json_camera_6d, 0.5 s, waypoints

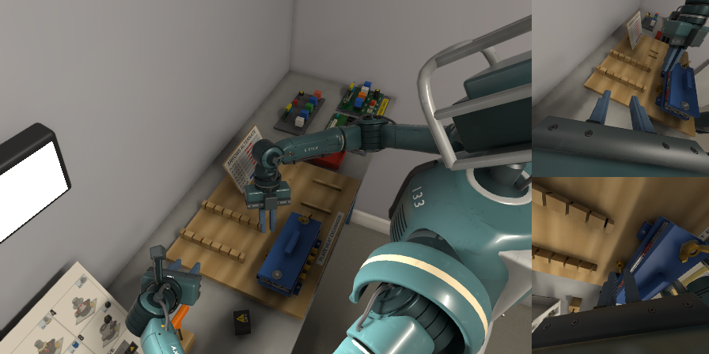R 4 131 1049, 0 90 45, 98 -10 19, 13. L -177 202 895, 13 -18 97, 98 14 -11, 34. Base. Camera 946, 2 -71 -71
{"right": {"position": [0.004, 0.131, 1.049], "rotation": [-0.213, -0.434, 0.875, 0.977, -0.099, 0.189], "gripper": 0.013}, "left": {"position": [-0.177, 0.202, 0.895], "rotation": [0.119, -0.973, -0.197, 0.984, 0.142, -0.107], "gripper": 0.034}, "base": [0.000, 0.000, 0.000]}

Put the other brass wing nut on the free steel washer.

{"right": {"position": [0.003, 0.185, 1.082], "rotation": [-0.042, -0.398, 0.916, 0.999, -0.007, 0.043], "gripper": 0.013}, "left": {"position": [-0.177, 0.202, 0.895], "rotation": [0.119, -0.973, -0.197, 0.984, 0.142, -0.107], "gripper": 0.034}, "base": [0.000, 0.000, 0.000]}
